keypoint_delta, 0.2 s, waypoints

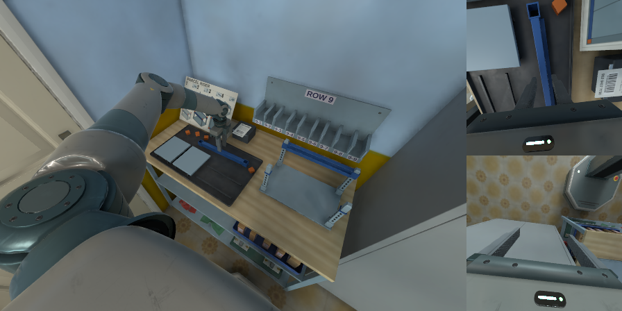R 580 535 -105, 0 100 0, -82 0 57, 128. L -67 726 703, 0 100 -1, 52 1 85, 39. Base. Head 34 49. Camera 1576, 0 75 66, 100 0 0

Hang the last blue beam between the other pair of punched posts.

R500500500500500500500500500 L500535500499501501500501500 B500499500 E499500
